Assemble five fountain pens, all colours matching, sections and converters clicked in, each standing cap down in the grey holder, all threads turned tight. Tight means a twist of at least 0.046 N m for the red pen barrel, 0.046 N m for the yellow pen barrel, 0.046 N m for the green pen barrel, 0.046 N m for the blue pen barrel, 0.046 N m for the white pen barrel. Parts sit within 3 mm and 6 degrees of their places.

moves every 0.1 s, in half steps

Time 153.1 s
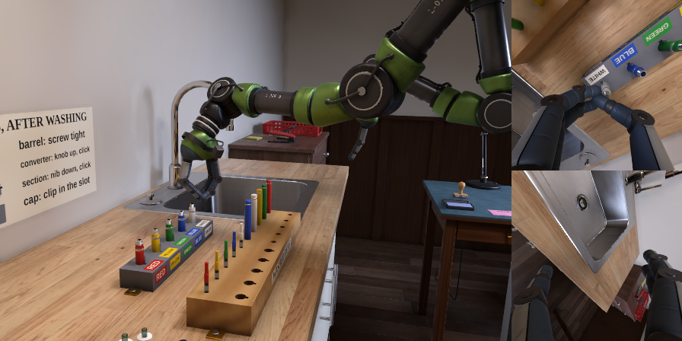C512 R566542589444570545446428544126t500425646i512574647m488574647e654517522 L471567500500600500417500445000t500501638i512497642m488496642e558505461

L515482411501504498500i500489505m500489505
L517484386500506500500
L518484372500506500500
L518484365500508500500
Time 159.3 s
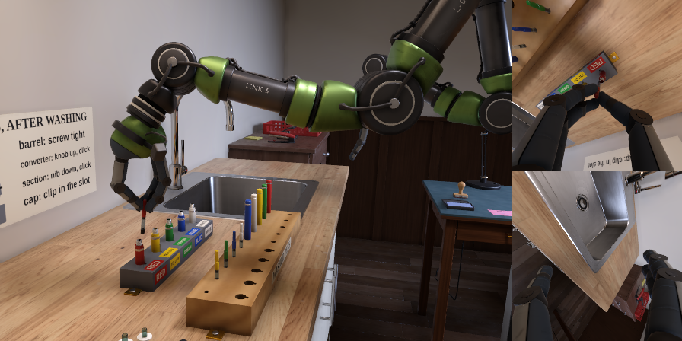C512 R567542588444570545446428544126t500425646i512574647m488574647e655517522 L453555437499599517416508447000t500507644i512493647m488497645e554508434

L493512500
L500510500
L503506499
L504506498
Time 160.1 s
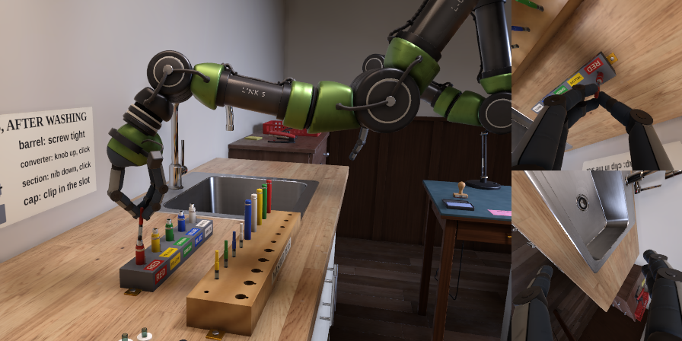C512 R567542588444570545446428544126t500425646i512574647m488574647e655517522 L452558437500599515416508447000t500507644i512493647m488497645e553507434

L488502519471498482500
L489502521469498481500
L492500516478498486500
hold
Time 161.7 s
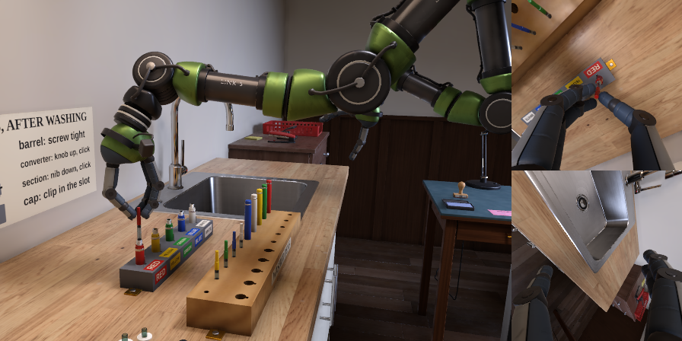C512 R567542588444570545446428544126t500425646i512574647m488574647e655517522 L450559440512599498417508444004t500512645i512489647m488493645e544501440

L504472500501500506500i500488500m500485502
L508464503502500508500t500508501
L516464505503500511500
L527474510503500514500
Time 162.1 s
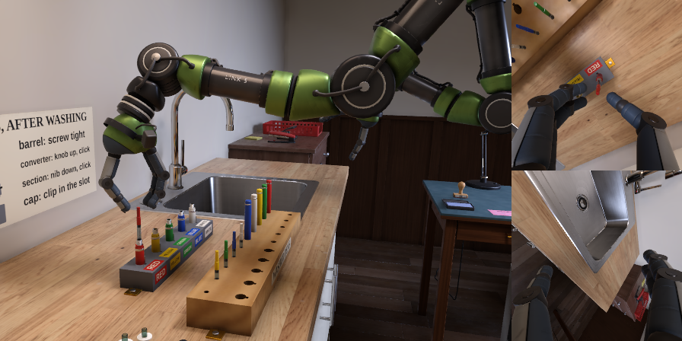C512 R567542588444570545446428544126t500425646i512574647m488574647e655517522 L451554440508600498417505444028t500523645i512477647m488479646e547503439

L538484512503500514500t500501500
L535492512503500511500m500499500
L525498509502500508500
L514504504
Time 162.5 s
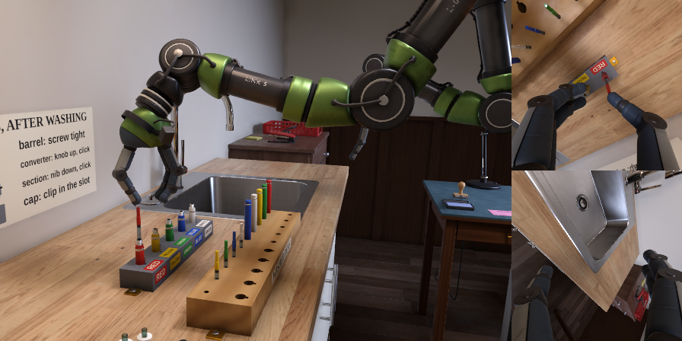C512 R567542588444570545446428544126t500425646i512574647m488574647e655517522 L455552442501600500417501445030t500524646i512477647m488478647e554508439

L506508501
L503510499
L503512499
L504518498
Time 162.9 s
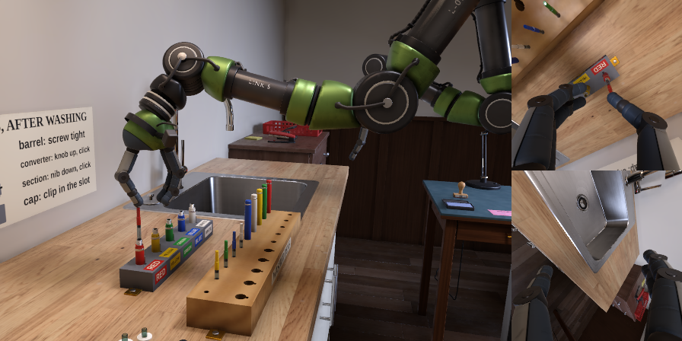C512 R567542588444570545446428544126t500425646i512574647m488574647e655517522 L456553442500600500417500445029t500524645i512477647m488477647e555509439

L507524497
L507530497
L508534498
L508536498t500503502
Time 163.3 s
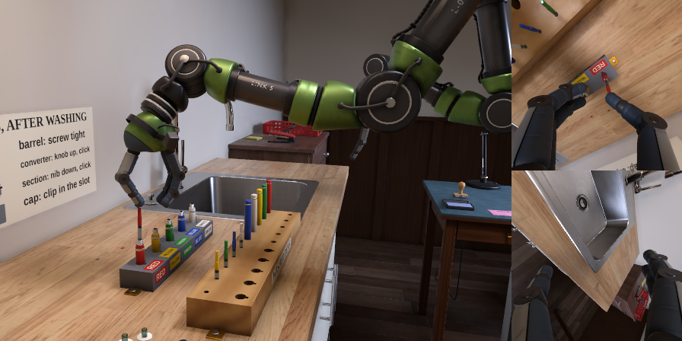C512 R567542588444570545446428544126t500425646i512574647m488574647e654517522 L456554442498600500417498444026t500521643i512477647m488477647e556509439

Lt500505503
hold
Lt500508504
Lt500509505
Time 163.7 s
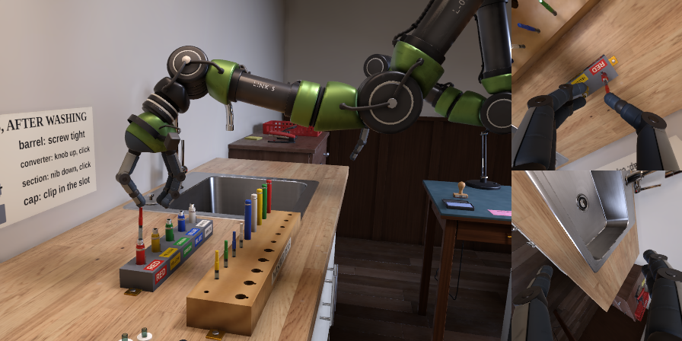C512 R568542589444570545446428544126t500425646i512574647m488574647e654517522 L456554442497600499417497445025t500519643i512477647m488477647e556509439

Lt500510505
L507530497t500501503i500505500m500505500
L508524498t500498501
L508512498t500497501i500506500m500505500
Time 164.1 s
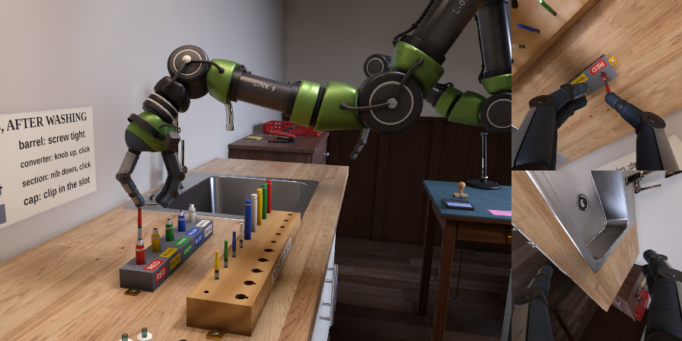C512 R568542588444570545446428544126t500425646i512574647m488574647e654517522 L456554442497600499417496445022t500519644i512480647m488480647e556509439

L507496497t500498501i500506500m500505500
L511488493501502494500t500499502i500504500m500504500
L521486485t500500501i500503499m500503499
L541490471501506498500t500487495i500512496m500511496
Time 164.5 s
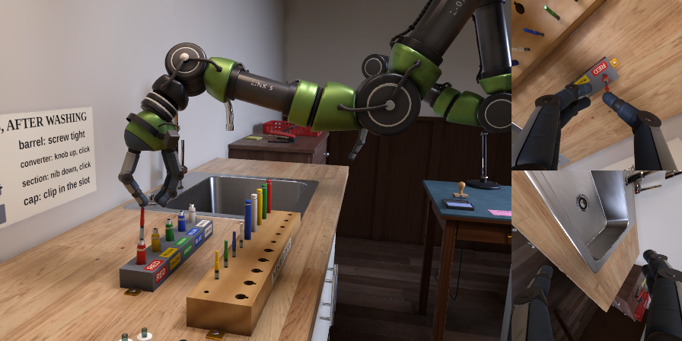C512 R566542588444570545446428544126t500425646i512574647m488574647e654517522 L457553441500600500416499445015t500517645i512485647m488485647e557510439

L563500455501508498500t500476488i500519492m500519492
L585514440500512500500t500479489
L598528429500516500500t500509504i500492503m500493503
L601536424500518500500
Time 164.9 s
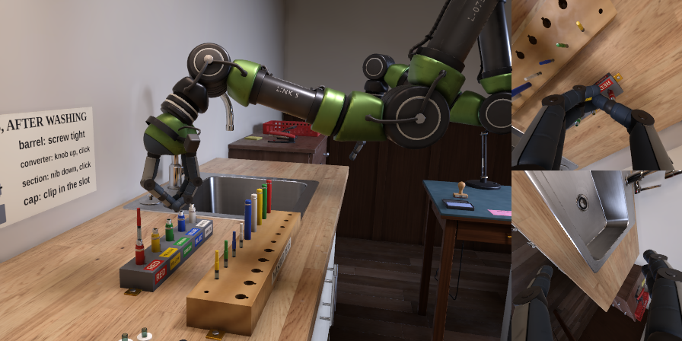C512 R567542588444570545446428544126t500425646i512574647m488574647e655517522 L469554433500600500413500450000t500503639i512496643m488496642e569515435

L600544426500518500500
L587546436500516500500
L569546449
L546544467500508500500
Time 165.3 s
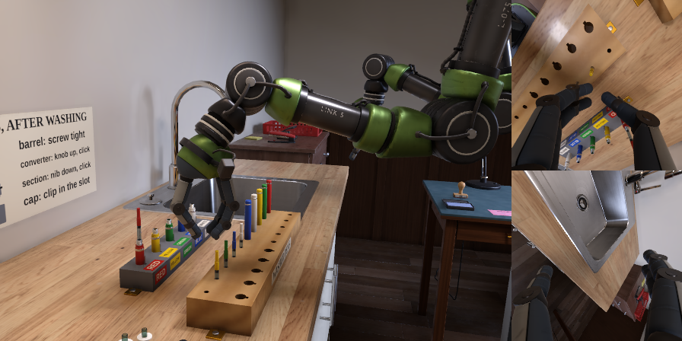C512 R567542588444570545446428544126t500425646i512574647m488574647e654517522 L483562422500600500409500458012t500515645i512486647m488486646e585520432

L527544484
L511538493
L504530498
L503520499
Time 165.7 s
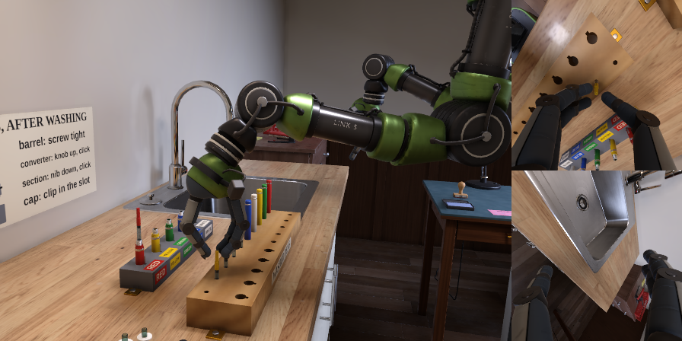C512 R567542588444570545446428544126t500425646i512574647m488574647e654517522 L486568420500600500408500460013t500516645i512486647m488486646e588520431

hold
hold
hold
hold
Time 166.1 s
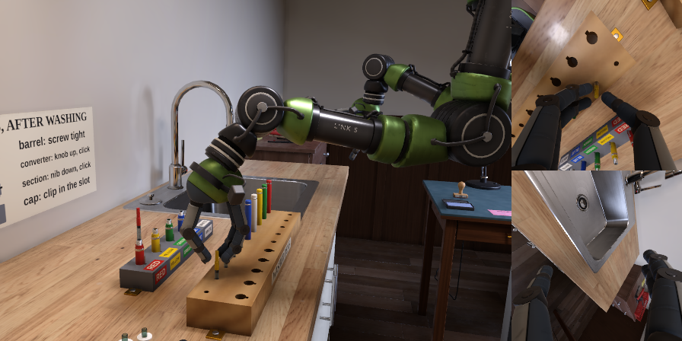C512 R567542588444570545446428544126t500425646i512574647m488574647e654517522 L486570420500600500408500460013t500516645i512486647m488486646e589520431

hold
L501500498t500496500i500505500m500504500
L501502498
L503500499t500496500i500505500m500505500
Lt500496500i500506500m500505500
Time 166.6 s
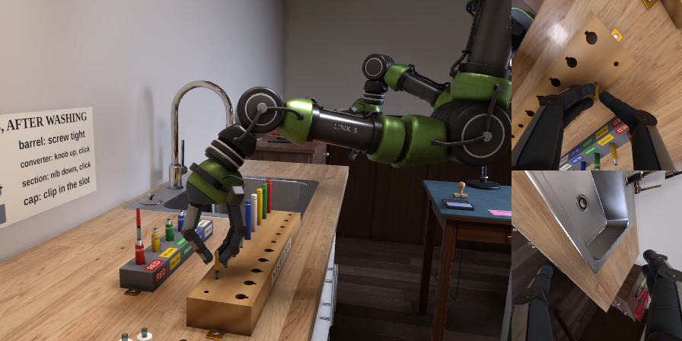C512 R567542588444570545446428544126t500425646i512574647m488574647e654517522 L486570420500600500408500460006t500512645i512490647m488489646e589520431

Lt500496500i500505500m500505500
L503496499t500496500i500505500m500505500
L502490501t500498500i500501499m500504500
L502482501t500498499i500503498m500501499
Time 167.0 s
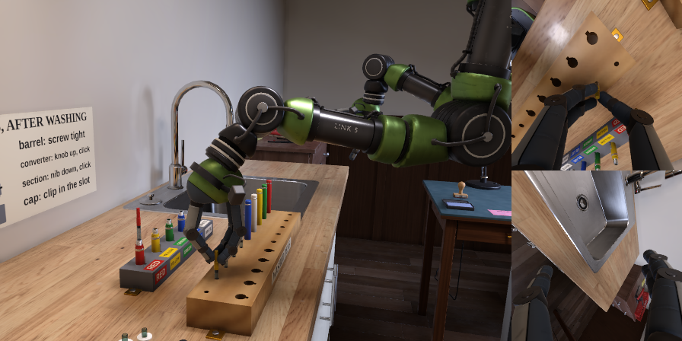C512 R567542588444570545446428544126t500425646i512574647m488574647e654517522 L487570420500600500408500460000t500509646i512493647m488494647e589520431

L502468501t500495497i500506497m500502498
L499458502t500493496i500508496m500504497
L493454512503498499500i500508497
L481456526503496499500m500503499
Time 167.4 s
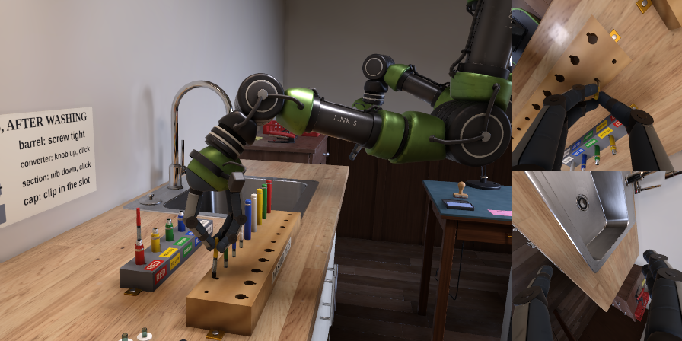C512 R567542588444570545446428544126t500425646i512574647m488574647e654517522 L486564420500600500408500460000t500507644i512493646m488497644e588520431

L461456551507492500500t500495498
L443458573512490500500i500508497
L430460591514488500500
L424464599516486501500
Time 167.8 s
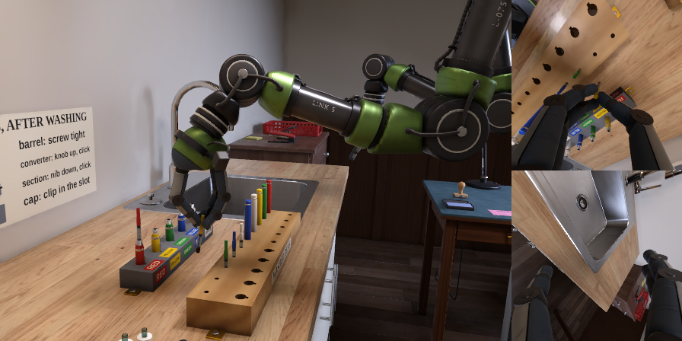C512 R567542588444570545446428544126t500425646i512574647m488574647e654517522 L478557430500600505411502455000t500507644i512493647m488497645e578518433

L422468602518484502500
L426472600518486502500
L435480586513488501500
L450488570512492500500
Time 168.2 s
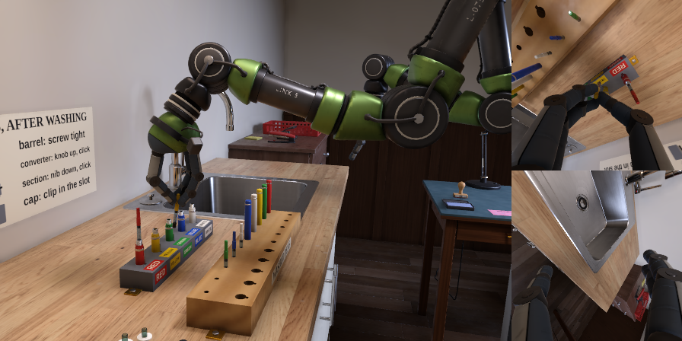C512 R567542588444570545446428544126t500425646i512574647m488574647e655517522 L465553447499599514414506449000t500507644i512493647m488497645e565514437

L466496547
L479502530
L491502515502498501500
hold
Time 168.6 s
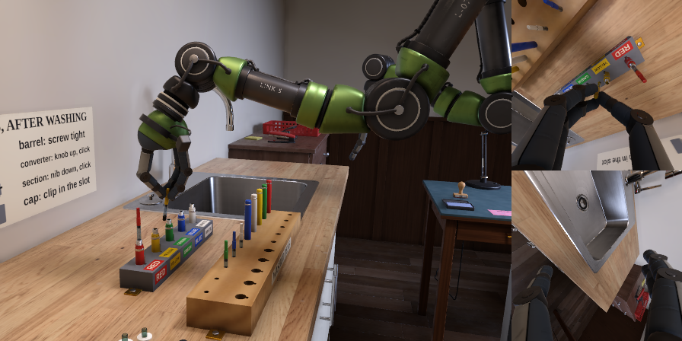C512 R567542588444570545446428544126t500425646i512574647m488574647e655517522 L460553453499598517416508447000t500507644i512493647m488497645e560511439

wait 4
Li500509496
hold
hold
L495498497
L488500497
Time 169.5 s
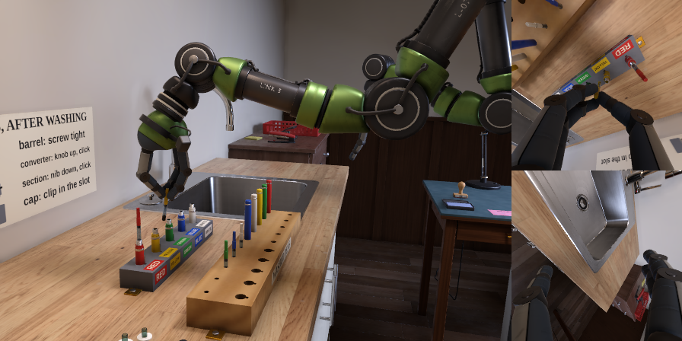C512 R567542588444570545446428544126t500425646i512574647m488574647e655517522 L460553453498598518416508447000t500507644i512494647m488497645e560511439

L480504495499502497500
L477510495499502494500
L482514496
L488514497
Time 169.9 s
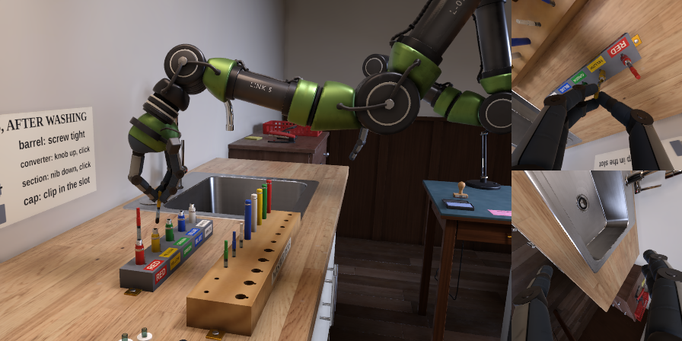C512 R567542588444570545446428544126t500425646i512574647m488574647e655517522 L456554453500599517416509447000t500507644i512494647m488497645e556509439

L497514498t500496499
L501510498
L504508498
L504506498
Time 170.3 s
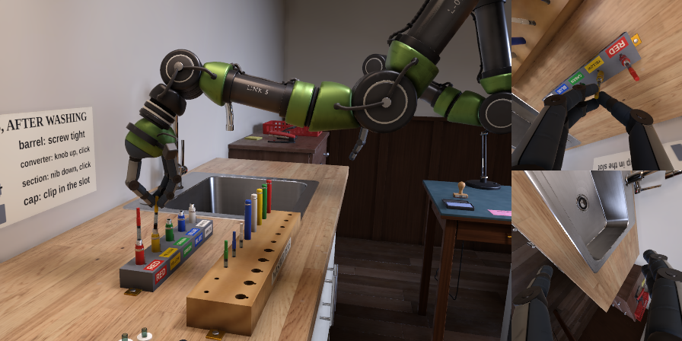C512 R567542588444570545446428544126t500425646i512574647m488574647e655517522 L456557452501599517416510447000t500508645i512494647m488497645e555508439

L504504498
L503504499498500499500
L500502504490500494500
L494502513480498487500
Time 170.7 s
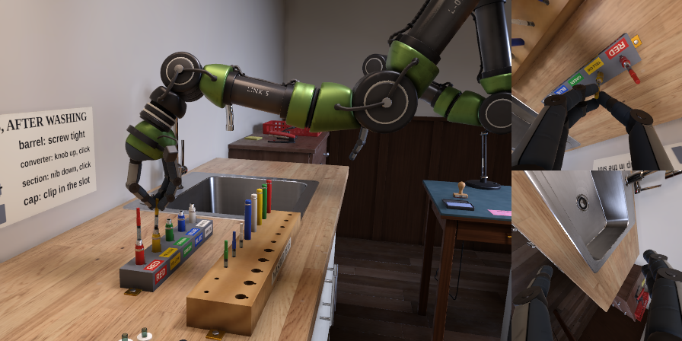C512 R567542588444570545446428544126t500425646i512574647m488574647e655517522 L456558452502599516416510447000t500508645i512494647m488497645e555508439

L488502519471498482500
L487502520469498481500
L492500516476500485500
hold
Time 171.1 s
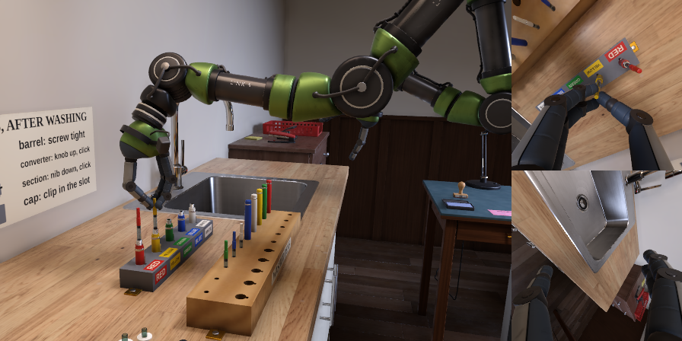C512 R567542588444570545446428544126t500425646i512574647m488574647e655517522 L454558455511599501417510445000t500508645i512494647m488497645e546502445

hold
L502498497500500500500
L502498497
hold
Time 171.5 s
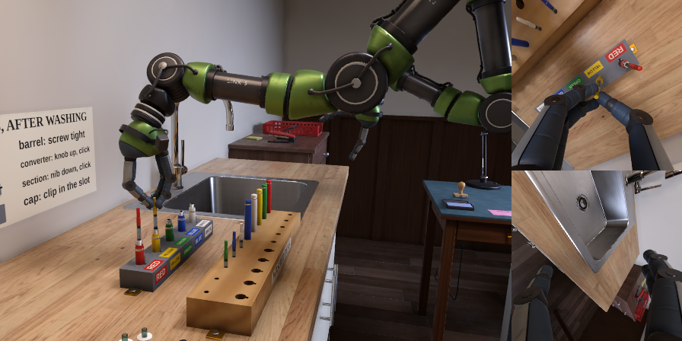C512 R567542588444570545446428544126t500425646i512574647m488574647e655517522 L454558455513599499417510445000t500508645i512494647m488497645e545501445

Lt500497499i500505498m500501500
L502502501t500499500i500501500m500501500
Lt500502500i500498500m500498500
Lt500503500i500497500m500497500
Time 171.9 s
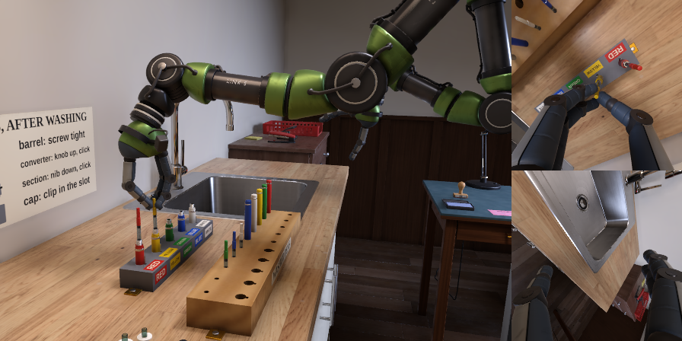C512 R567542588444570545446428544126t500425646i512574647m488574647e655517522 L454559455513599499417510445000t500508645i512493647m488497645e545501445

L503498499t500504500i500496500m500495500
L503496499t500509500i500491499m500490500
L503488499t500514500i500486499m500484501
L503476499501500503500i500488500m500485502
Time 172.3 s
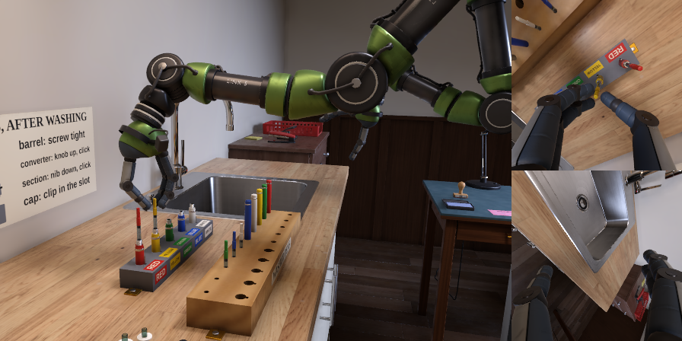C512 R567542588444570545446428544126t500425646i512574647m488574647e655517522 L454558455513599499417510445013t500517645i512485646m488488645e545501445

L506468501500500507500
L512464503501500510500
L522470507500498514500m500497500
L534478509502498515500t500500501
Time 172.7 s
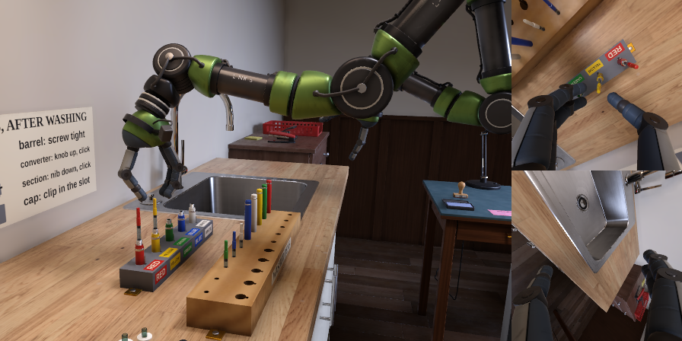C512 R567542588444570545446428544126t500425646i512574647m488574647e655517522 L455553455508600499417506445029t500524645i512477647m488478647e549504445

L538488512502500515500
L531496510503500511500
L519502507500500507500
L508506503
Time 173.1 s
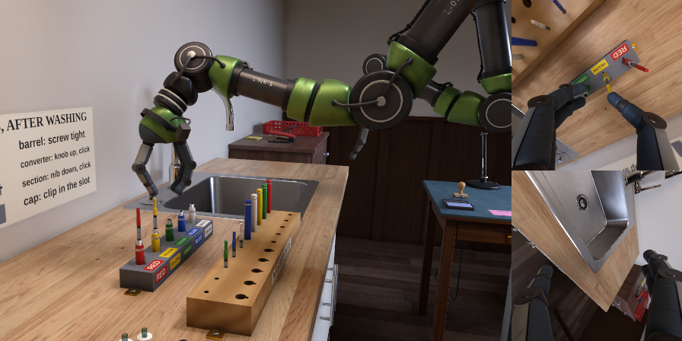C512 R567542588444570545446428544126t500425646i512574647m488574647e655517522 L460552457501600500417501444030t500524646i512477647m488477646e556509444

L503510499
L503512499
L504514498
L507520497
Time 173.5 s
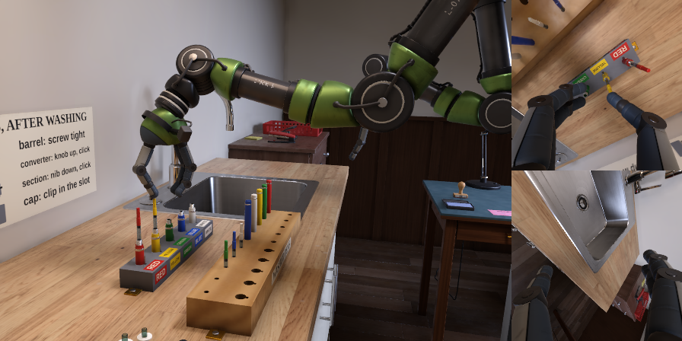C512 R567542588444570545446428544126t500425646i512574647m488574647e655517522 L459553457499600500417499444029t500523645i512477647m488477646e557509444

L507528497t500501500
L508534495
L508536495
Lt500504502
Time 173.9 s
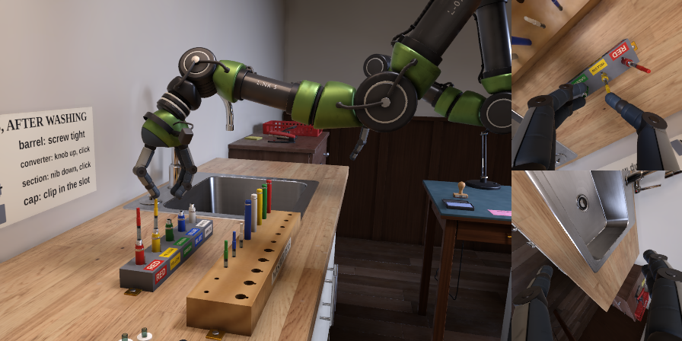C512 R567542588444570545446428544126t500425646i512574647m488574647e654517522 L459554457498600499417497444026t500520643i512477647m488477646e557509444

Lt500506503
Lt500507504
L507532497t500508504
Lt500509505
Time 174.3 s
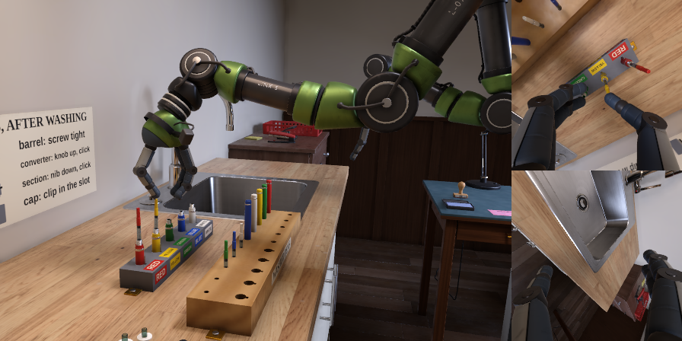C512 R567542588444570545446428544126t500425646i512574647m488574647e654517522 L459554457497600499417497444026t500520643i512477647m488477646e558509444

Lt500509505
Lt500509505
Lt500508504
Lt500508503
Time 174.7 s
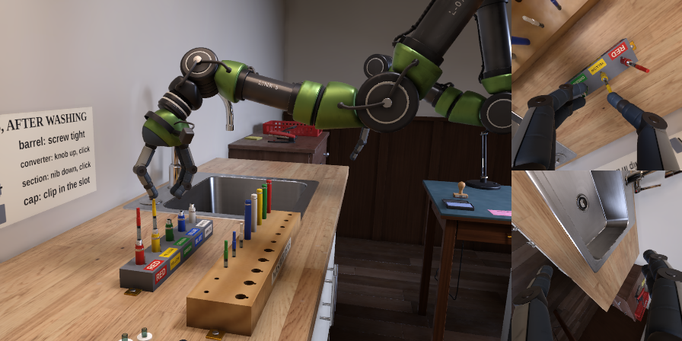C512 R568542588444570545446428544126t500425646i512574647m488574647e654517522 L459554457496600499417496444030t500524646i512477647m488477646e558509444

L507534497t500497501i500506500m500504500
L507526497t500495500
L507512497m500504501
L507496497t500496500i500505499m500504500
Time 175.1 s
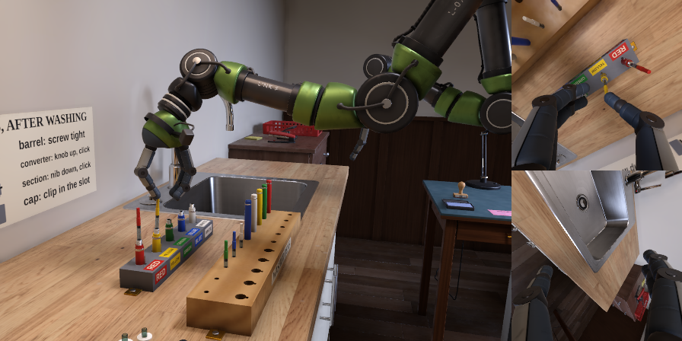C512 R567542588444570545446428544126t500425646i512574647m488574647e654517522 L460554457497600499417497444020t500519644i512482647m488480647e558509444

L510484495503502495500t500498501i500503500m500505500
L519482484502504497500t500501500i500502499m500502499
L538486469501506498500t500489496i500510497m500510497
L559498450501508498500t500480491i500517494m500516494
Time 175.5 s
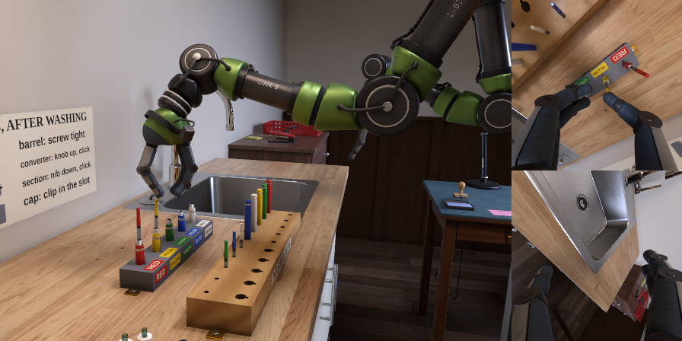C512 R566542588444570545446428544126t500425646i512574647m488574647e654517522 L462552455500600500416500446014t500517644i512486646m488485646e560511443

L579512434501512498500i500516494
L592526420501516498500t500506503i500494502m500496502
L598536415500518500500t500512506
L597542416500516500500
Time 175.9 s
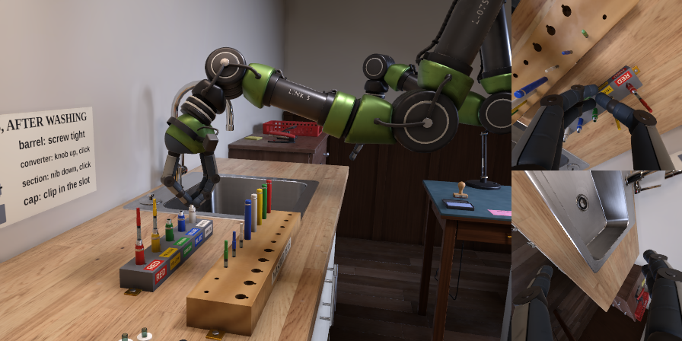C512 R567542588444570545446428544126t500425646i512574647m488574647e655517522 L475556443500600500412500452003t500510643i512491645m488490645e574517437

L590544424500514500500
L573544439500512500500
L552544457
L529544476
